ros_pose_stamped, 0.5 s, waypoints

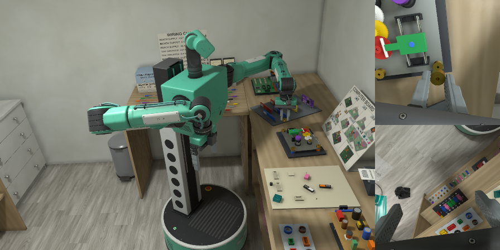R 381 -453 360, 0 0 -100, 0 100 0, 110. L 417 306 135, 0 0 -100, -95 -30 0, 22. Base. Camera 933 -1242 1085, -53 68 -51, 82 56 -11
right_pose: {position: {x: 0.3806, y: -0.4526, z: 0.3596}, orientation: {x: -0.001, y: -1.000, z: 0.000, w: 0.000}}
right_gripper: {position: 0.1100}
left_pose: {position: {x: 0.4171, y: 0.3065, z: 0.1347}, orientation: {x: 0.806, y: -0.592, z: -0.001, w: 0.000}}
left_gripper: {position: 0.0218}
base: {forward: 0.0000, left: 0.0000, turn_left: 0.000}

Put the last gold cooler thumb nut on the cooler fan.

right_pose: {position: {x: 0.3817, y: -0.4532, z: 0.3587}, orientation: {x: -0.001, y: -1.000, z: 0.000, w: 0.000}}
left_pose: {position: {x: 0.4122, y: 0.3175, z: 0.1344}, orientation: {x: 0.821, y: -0.571, z: -0.004, w: 0.000}}
left_gripper: {position: 0.0170}
base: {forward: 0.0001, left: -0.0003, turn_left: 0.001}
